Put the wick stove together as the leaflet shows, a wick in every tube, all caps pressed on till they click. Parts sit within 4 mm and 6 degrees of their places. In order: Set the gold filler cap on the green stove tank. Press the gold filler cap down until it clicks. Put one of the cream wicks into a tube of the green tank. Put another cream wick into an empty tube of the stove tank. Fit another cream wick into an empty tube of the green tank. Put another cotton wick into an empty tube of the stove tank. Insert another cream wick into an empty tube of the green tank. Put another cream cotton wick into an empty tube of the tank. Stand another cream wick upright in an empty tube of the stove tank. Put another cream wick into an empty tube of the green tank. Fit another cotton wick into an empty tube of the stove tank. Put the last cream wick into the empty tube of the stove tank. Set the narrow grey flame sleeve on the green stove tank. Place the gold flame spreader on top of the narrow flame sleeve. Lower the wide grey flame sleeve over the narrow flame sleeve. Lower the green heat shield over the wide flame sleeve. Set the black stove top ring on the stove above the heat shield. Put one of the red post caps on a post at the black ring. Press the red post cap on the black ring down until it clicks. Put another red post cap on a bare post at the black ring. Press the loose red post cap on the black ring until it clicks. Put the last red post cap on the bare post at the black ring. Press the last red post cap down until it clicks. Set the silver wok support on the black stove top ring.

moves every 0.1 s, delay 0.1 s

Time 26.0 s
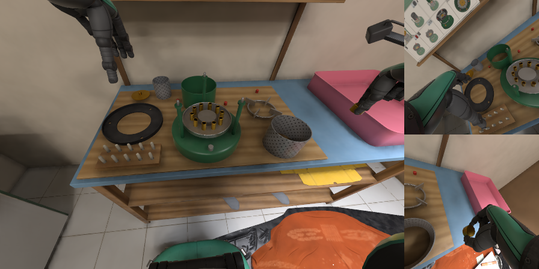C549 R603562326501600500564500577014t516527624i515566625m506545563r490543556l478542551e623557243 L453533326501600501511500401096t515512623i521394624m504394625r487393622l472396602e386517262 E494540

R451513487499499501500e507476502 L481506495
R455509493499503501500 L491503499
R460507496499505501500
R464505497500507500500
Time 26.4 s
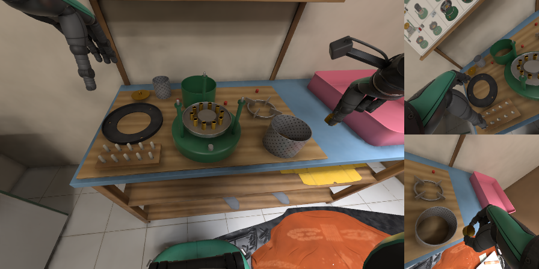C549 R584565321501600500565500576014t516527624i515566625m506545563r490543556l478542551e626544245 L447534324501600500511500401096t515512623i521394624m504394625r487393622l472396602e383519257 E494540

R468505496500508500500e495397508
R469505496499509501500e483407514
R466505497499508502500e474428523
R459506498499509502500e463437533
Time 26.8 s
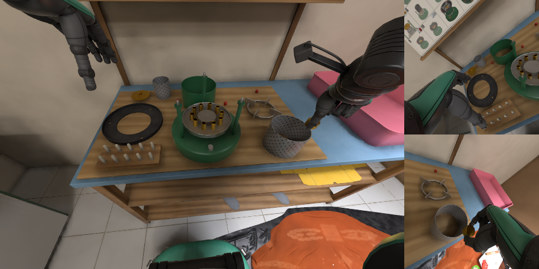C549 R571567319501600499572499569014t516527624i515566625m506545563r490543556l478542551e621509251 L447534324501600500511500401096t515512623i521394624m504394625r487393622l472396602e383519258 E494540

R451506498500511501500e452441542
R446508498500513501500
R446509498500512501500e445469547
R463507499500508501500e463487532
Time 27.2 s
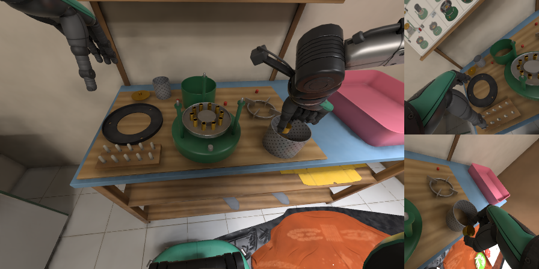C549 R552569318501600500582499557014t516527624i515566625m506545563r490543556l478542551e601490268 L447535324501600500511500401096t515512623i521394624m504394625r487393622l472396602e383519258 E494540

R484503500t500511498
R498500501
hold
hold
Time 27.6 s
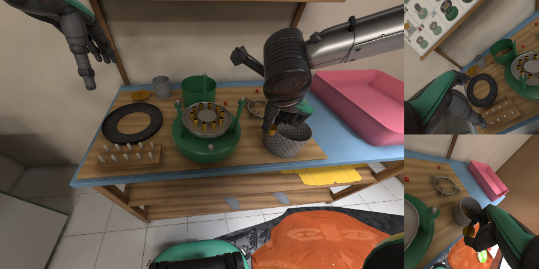C549 R547570318501600500584499555014t515527624i515566625m506545563r490543556l478542551e597489271 L447534324501600500511500401096t515512623i521394624m504394625r487393622l472396602e383519258 E494540

hold
R501501501
R502502500 L501501502
R504503499
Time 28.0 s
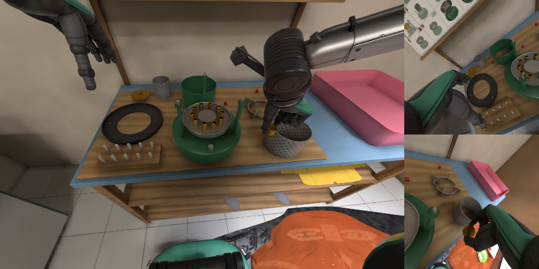C549 R547570317501600500584500555014t515527624i515566625m506545563r490543556l478542551e597489271 L447534324501600500511500401096t515512623i521394624m504394625r487393622l472396602e383519257 E494540

hold
L501500502
hold
hold
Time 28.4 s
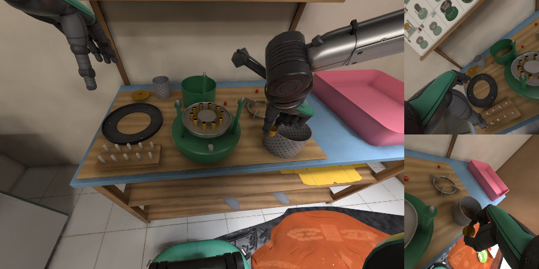C549 R548570317501600500584500555014t515527624i515566625m506545563r490543556l478542551e598489271 L447534325501600500511500401096t515512623i521394624m504394625r487393622l472396602e383519258 E494540

R501501501
B500502500
B500510500
B500523500
B500537501
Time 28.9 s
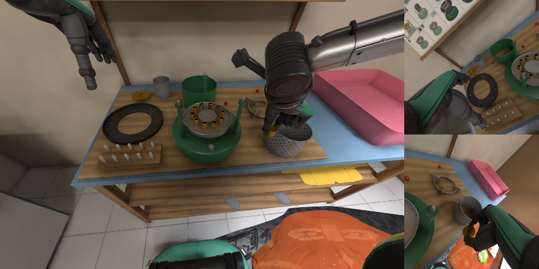C549 R547571317500600500584500555014t515527624i515566625m506545563r490543556l478542551e596489271 L447534325500600500511500401096t515512623i521394624m504394625r487393622l472396602e381519258 E494540

B500547501
B500553501
B500555501
B500551501
